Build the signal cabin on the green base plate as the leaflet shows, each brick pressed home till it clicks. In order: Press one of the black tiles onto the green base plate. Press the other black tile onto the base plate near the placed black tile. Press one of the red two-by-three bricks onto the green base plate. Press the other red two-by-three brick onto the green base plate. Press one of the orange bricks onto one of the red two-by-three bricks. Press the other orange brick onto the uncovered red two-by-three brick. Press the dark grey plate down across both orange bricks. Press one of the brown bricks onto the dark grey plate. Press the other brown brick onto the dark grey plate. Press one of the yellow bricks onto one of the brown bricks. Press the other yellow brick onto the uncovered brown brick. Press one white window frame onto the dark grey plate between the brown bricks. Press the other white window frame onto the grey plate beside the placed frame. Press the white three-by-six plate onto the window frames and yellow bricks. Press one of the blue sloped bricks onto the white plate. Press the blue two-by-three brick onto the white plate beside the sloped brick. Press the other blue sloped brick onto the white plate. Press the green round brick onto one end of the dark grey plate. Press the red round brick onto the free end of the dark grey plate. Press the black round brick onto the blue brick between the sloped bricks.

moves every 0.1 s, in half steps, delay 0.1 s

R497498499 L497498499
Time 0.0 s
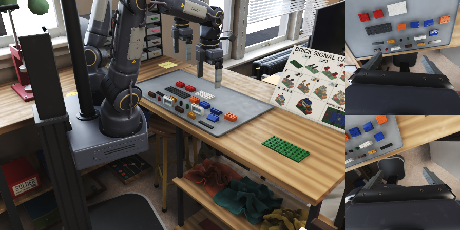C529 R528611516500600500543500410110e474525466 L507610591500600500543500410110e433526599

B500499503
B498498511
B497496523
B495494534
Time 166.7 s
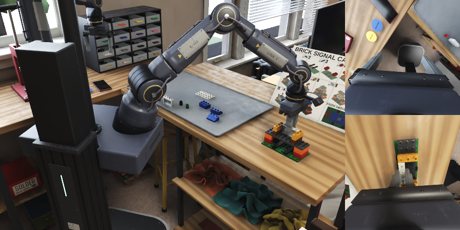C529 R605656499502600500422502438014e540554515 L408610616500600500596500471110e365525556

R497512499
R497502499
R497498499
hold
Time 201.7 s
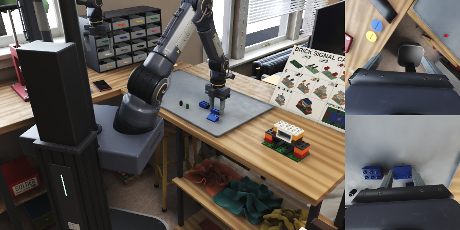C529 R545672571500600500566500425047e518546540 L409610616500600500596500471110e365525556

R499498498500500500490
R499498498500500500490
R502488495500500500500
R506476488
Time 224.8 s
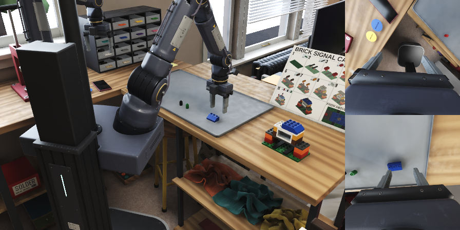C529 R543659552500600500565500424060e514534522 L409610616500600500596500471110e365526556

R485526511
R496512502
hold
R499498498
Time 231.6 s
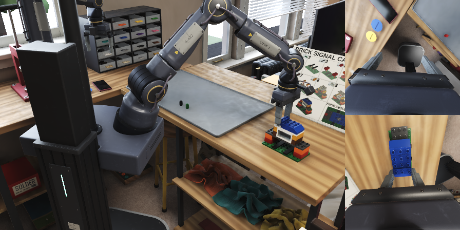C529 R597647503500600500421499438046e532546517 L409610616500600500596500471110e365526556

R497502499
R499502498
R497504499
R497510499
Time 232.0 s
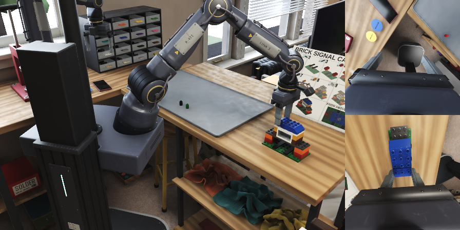C529 R597648503500600500421499438046e533547517 L409610616500600500596500471110e365526556

R497520499
R497528499
R497532499
R497530499
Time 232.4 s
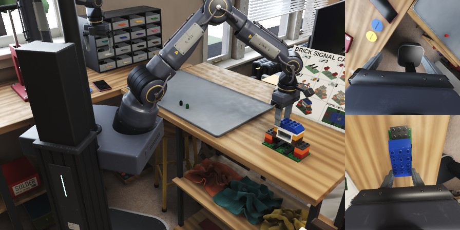C529 R597649503500600500421500438046e533547517 L408610616500600500596500471110e365525556

R497528499
R497516499
R497502499
R497498499
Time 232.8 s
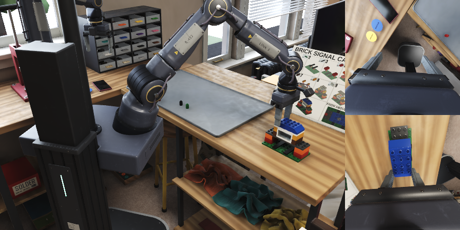C529 R597649503500600499421500438046e533547517 L408610616500600500596500471110e365526556

hold
hold
hold
R497498499500500500510
hold
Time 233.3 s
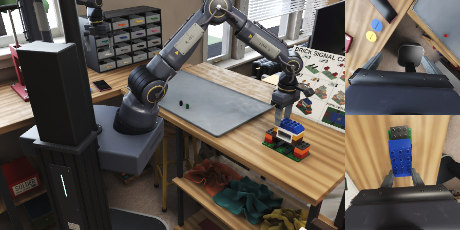C529 R597649503500600499421500438046e533547517 L409610616500600500596500471110e365526556

hold
hold
R497496499
R496486500
R491474504
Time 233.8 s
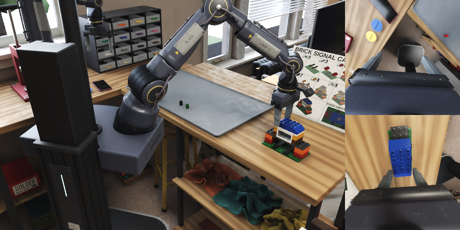C529 R597649503500600499421500438056e533547517 L409610616500600500596500471110e365526556

R475464521
R453458540
R435466558
R423478570
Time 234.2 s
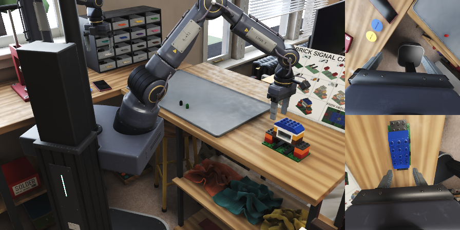C529 R591641509500600499421500438056e523539517 L409610616500600500596500471110e365526556

R418494575
R419502572
R416508576501498502500
R417510573
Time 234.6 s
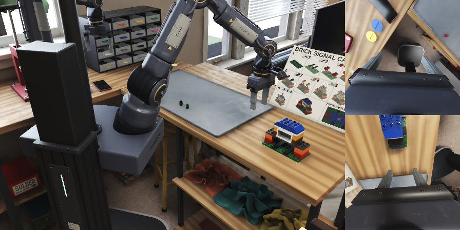C529 R576640523500600499421500438056e515533517 L409610616500600500596500471110e365526556

R418514575
R418518575
R421520571500498500500
R421522571
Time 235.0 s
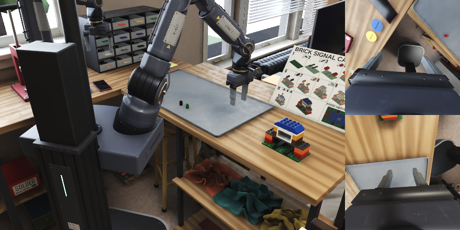C529 R560643539500600500422500438056e508530519 L409610616500600500596500471110e365526556

R421522571
R421524571
R420526574502498499500
R423528570
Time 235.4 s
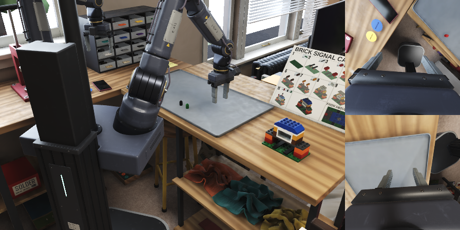C529 R543649554500600499422499437056e502530526 L409610616500600500596500471110e365526556

R421530571
R425532569
R425534569
R426536567
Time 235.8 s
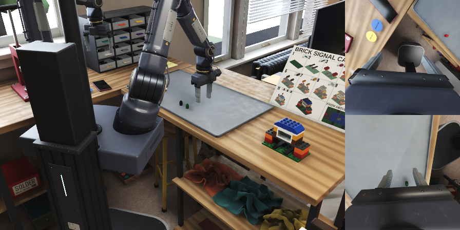C529 R527655569501600500423500436056e495532538 L408610616500600500596500471110e365526556

R434536561
R449532547
R466526530
R480520518
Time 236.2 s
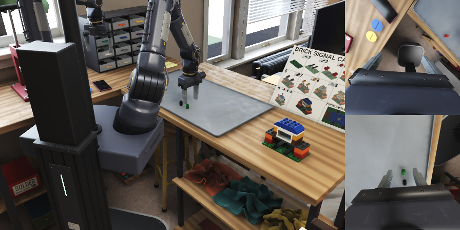C529 R513663583501600499423500436056e487539550 L408610616500600500596500471110e365526556

R492510506
hold
hold
hold
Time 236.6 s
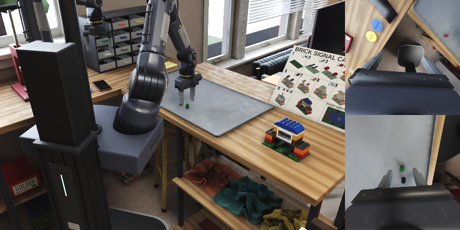C529 R512665584500600500423500436056e486540552 L408610616500600500596500471110e365526556

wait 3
R502500499
hold
R501500497
hold
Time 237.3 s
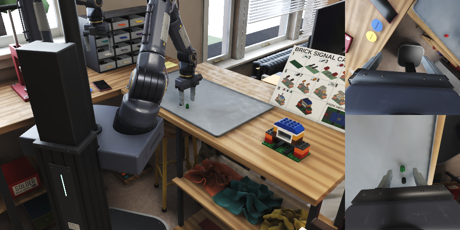C529 R512666584500600500423500436056e487540552 L408610616500600500596500471110e365526556

hold
R499510498
R500522500
R502528499
R501526497
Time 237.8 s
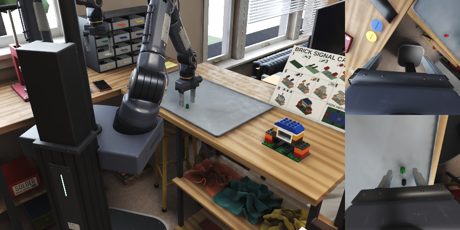C529 R512670584500600500423500436056e488542554 L408610616500600500596500471110e365526556

R499516498
R499506498
hold
hold
hold
